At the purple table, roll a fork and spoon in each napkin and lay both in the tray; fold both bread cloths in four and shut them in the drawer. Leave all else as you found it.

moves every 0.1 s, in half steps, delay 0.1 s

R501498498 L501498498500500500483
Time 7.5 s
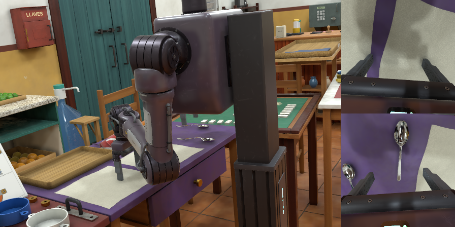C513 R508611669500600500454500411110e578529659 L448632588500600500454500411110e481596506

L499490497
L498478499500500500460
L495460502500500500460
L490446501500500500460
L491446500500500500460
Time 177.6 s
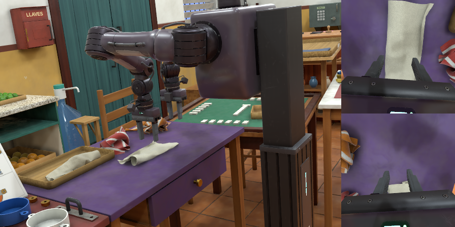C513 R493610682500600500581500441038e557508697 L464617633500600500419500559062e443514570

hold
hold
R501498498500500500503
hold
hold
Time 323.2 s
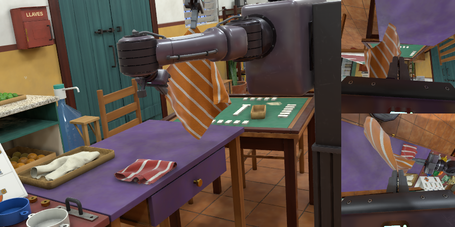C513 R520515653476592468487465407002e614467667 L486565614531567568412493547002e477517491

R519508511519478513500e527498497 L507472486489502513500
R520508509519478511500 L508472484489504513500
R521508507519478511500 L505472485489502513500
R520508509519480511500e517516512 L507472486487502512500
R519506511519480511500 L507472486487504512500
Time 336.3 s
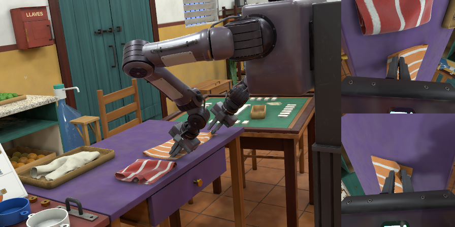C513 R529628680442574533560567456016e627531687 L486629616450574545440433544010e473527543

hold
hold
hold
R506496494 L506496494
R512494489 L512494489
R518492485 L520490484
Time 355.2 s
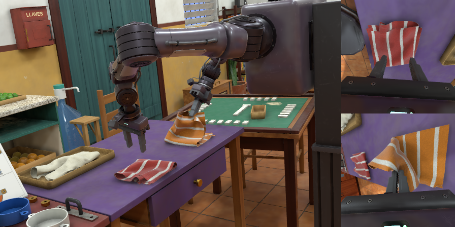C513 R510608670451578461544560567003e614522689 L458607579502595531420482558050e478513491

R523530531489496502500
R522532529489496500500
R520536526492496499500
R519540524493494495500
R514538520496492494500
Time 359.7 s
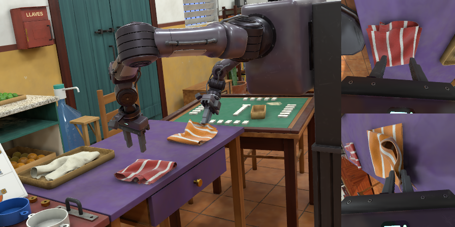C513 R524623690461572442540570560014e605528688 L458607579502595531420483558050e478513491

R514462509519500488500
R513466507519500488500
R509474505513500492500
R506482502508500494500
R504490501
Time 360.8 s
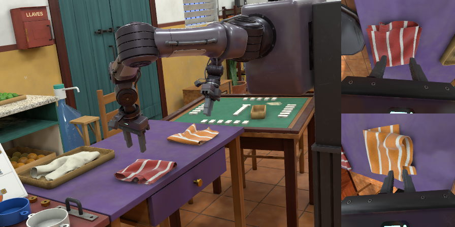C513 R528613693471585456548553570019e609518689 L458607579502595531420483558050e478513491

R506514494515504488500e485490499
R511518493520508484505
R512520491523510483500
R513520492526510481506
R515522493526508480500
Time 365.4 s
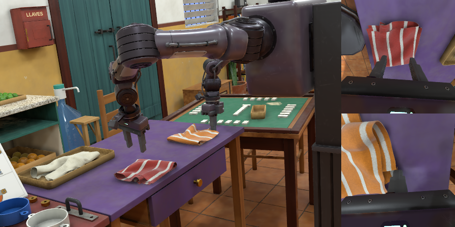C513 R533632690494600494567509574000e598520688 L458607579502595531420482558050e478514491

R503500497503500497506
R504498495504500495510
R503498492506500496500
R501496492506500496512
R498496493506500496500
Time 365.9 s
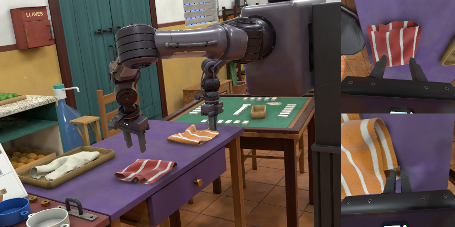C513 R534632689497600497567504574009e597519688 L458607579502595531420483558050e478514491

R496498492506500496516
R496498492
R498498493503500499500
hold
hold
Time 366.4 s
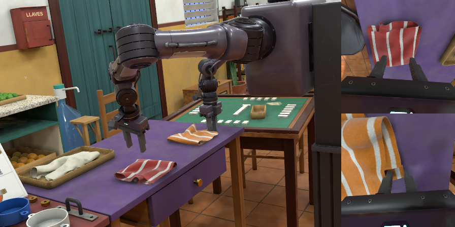C513 R532632687501600501567499574025e593519687 L458607579502595531420483558050e478514491

hold
R502502501
R502504501
R503506499
R503506499
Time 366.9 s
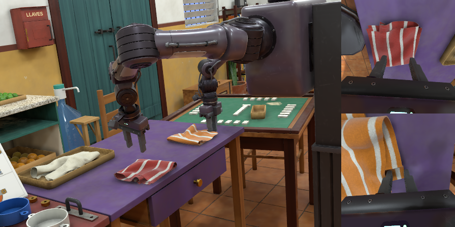C513 R532632687501600501567499574025e593519687 L458607579502595531420482558050e478514491

hold
hold
R503506499501500498500
hold
R504506499500500500494
hold
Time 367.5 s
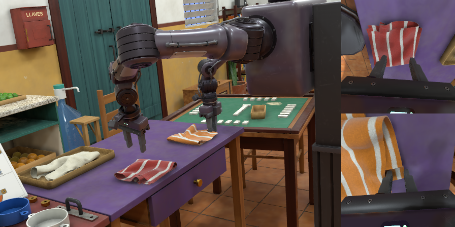C513 R532632687501600501567499574025e593519687 L458607579502595531420482558050e478514491

hold
hold
R504506501
hold
R504508501503500499495
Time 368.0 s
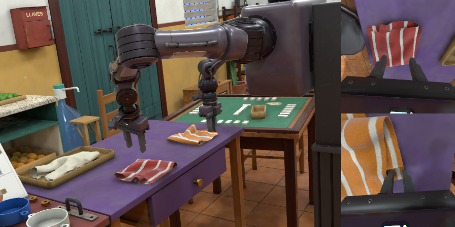C513 R532632687500600500567500574019e593519687 L458607579502595531420482558050e478514491

hold
R506506500
hold
R506506502501500498493
R506506502501500498493
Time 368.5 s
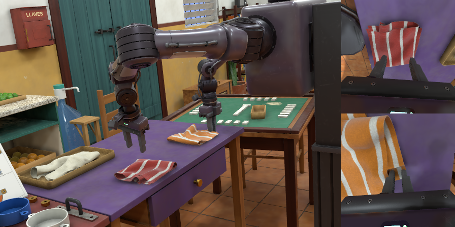C513 R532632687501600501567499574004e592519687 L458607579502595531420482558050e478514491

R506506500500500500495
hold
hold
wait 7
R508504503503500499500
R508500503503500497510
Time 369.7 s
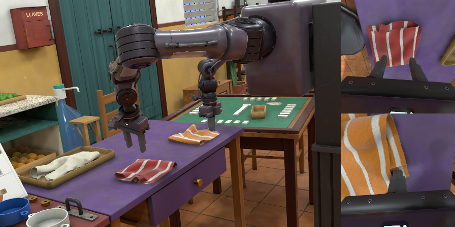C513 R532632687500600500567500574000e593519687 L458607579502595531420482558050e478514491

R509498505501500498508
R507494505500498500516
R507494505499494502500
R505496504497494501519
R505498504497494503500
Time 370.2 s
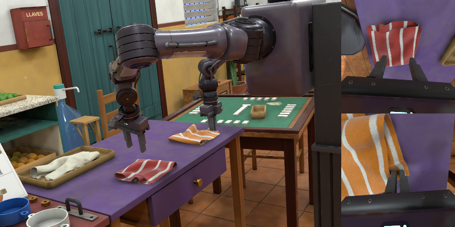C513 R533632688501600501565499576006e594519687 L458607579502595531420483558050e478514491

R505498504497494503523
R506498502497496501500
R502498501499498502500
hold
hold
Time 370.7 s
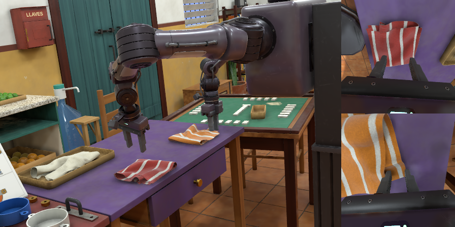C513 R534632689499600499562502578029e596519687 L458607579502595531420482558050e478514491

R503496499500498500500
R502490501
R502486501
R502482501499500502500
R505484504
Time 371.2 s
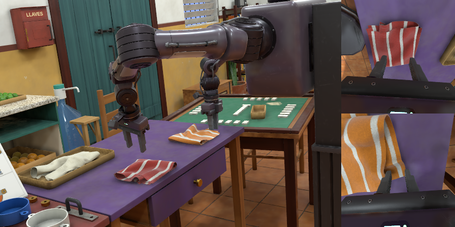C513 R534629690499600499561502579029e597517688 L458607579502595531420483558050e478514491

R508490507498500499503
R508496507498500499503
R506498506500500500503
R505498504500500500503
hold
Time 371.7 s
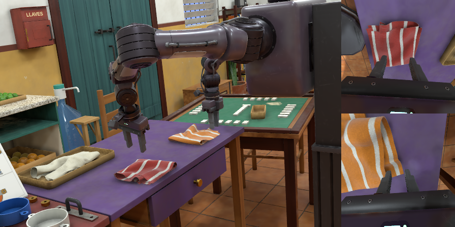C513 R535628691499600498561503579032e599517688 L458607579502595531420483558050e478514491

hold
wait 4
R501502498
R499508496
R500514494502500501500
R500516494
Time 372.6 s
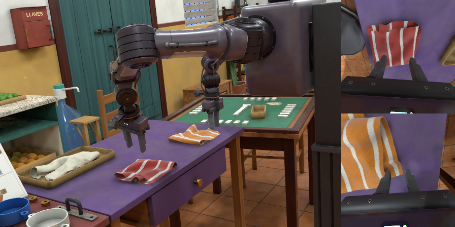C513 R535629691499600497561503579032e598517688 L458607579502595531420482558050e478514491

R499514496
R499510496
hold
hold
hold
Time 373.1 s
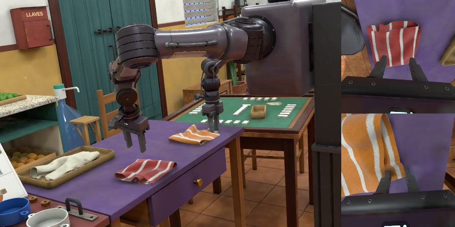C513 R535632690499600498561502579032e597519688 L458607579502595531420483558050e478514491

R502498501499494502503
R502498501499486502505
R503498499500484500500
R503498499500486500500
R502498501500490500500
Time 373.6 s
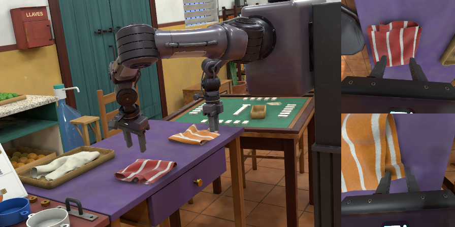C513 R535632690498600498554503584033e597519688 L458607579502595531420482558050e478514491

hold
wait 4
R503500499
R503504499
R503506499
R501504498
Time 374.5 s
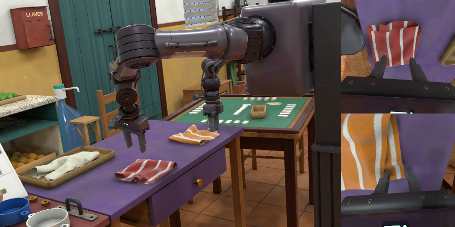C513 R535633690498600498551503586037e596519688 L458607579502595531420482558050e478514491

R503506499
hold
R503504499500500500495
hold
hold
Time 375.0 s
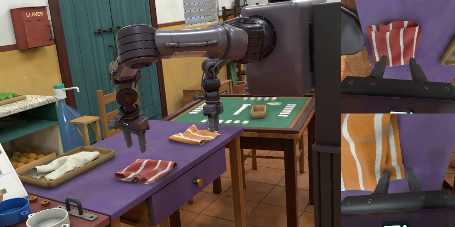C513 R535633690498600497551503586037e597519688 L458607579502595531420482558050e478514491

hold
R503504499500500500493
hold
R504506501
hold
R504504501503500499496
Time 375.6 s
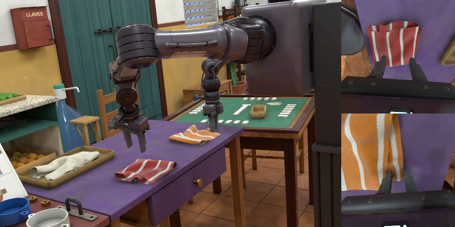C513 R534633690498600497551504586025e596519688 L458607579502595531420482558050e478514491

hold
hold
hold
R504506501500500500494
hold
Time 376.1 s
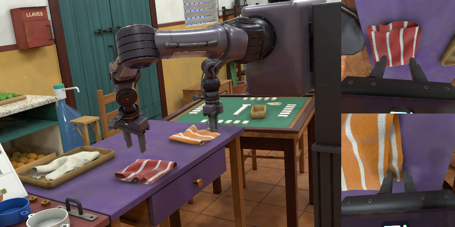C513 R534633690498600498551503586016e596519688 L458607579502595531420482558050e478514491

R506504500
hold
R504504501500502500492
R504504501500502500492
R504506499500500500495
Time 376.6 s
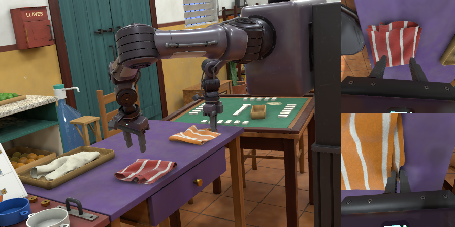C513 R534633690498600497551504586006e596519688 L458607579502595531420482558050e478514491

hold
R506504500
hold
R504506499
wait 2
R504504501
hold
R504506499
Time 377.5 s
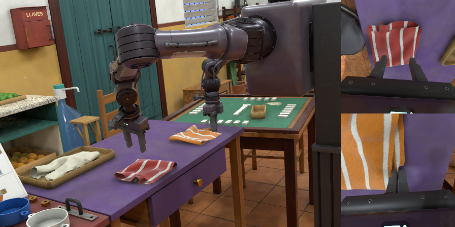C513 R534633690498600497551504586002e597519688 L458607579502595531420482558050e478514491

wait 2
R503502499497500503500
R501496496494502506500
R500486494487502512500e533512507
R498478493481502517500e544512509
R499476496479504518500
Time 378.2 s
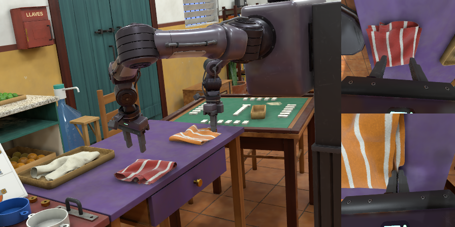C513 R534630689491599490552513585002e604520689 L458606579502595531420483558050e478513491

R496472492478504520500
R494470492478504520500
R496472492478504520500
R493472489478504520500
R493472485478504520500
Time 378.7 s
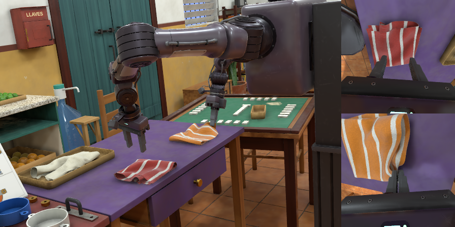C513 R532623688472592471550539577002e616521689 L458607579502595531420482558050e478513491

R486472478478504520500
R485472471478504520500
R483470469480506521500
R481470468480506521500
R481470468479506522500
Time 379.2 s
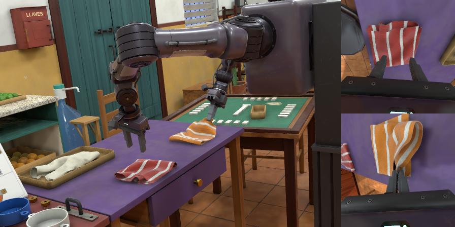C513 R529616682456579457544560566002e623523688 L458607579502595531420483558050e478513491

R481472468480506521500
R480476466485504518500
R479480463489504513500
R480486461491504507500
R478490459494502506500
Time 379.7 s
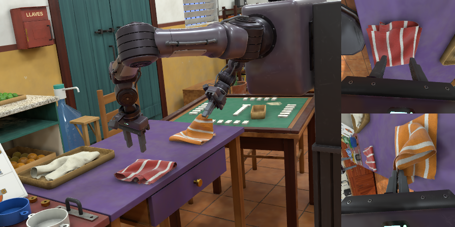C513 R523610673441563449535577554002e628526687 L458607579502595531420482558050e478513491

R480492459495502507500
R482494460495502507500
R485494469496502505500
R492494480
R497496490
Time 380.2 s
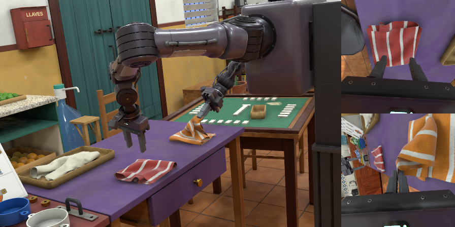C513 R517608663437557447532581549002e627529687 L458607579502595531420483558050e478513491

hold
hold
hold
hold
R508500507
R516500516
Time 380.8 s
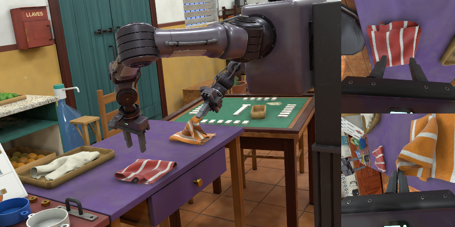C513 R516608662437557447532581549002e627529687 L458607579502595531420482558050e478513491

R524500528501498498500
R531502538501498496500
R535504544501496496500e504486499
R536508542504496495500
R536518538505494493500
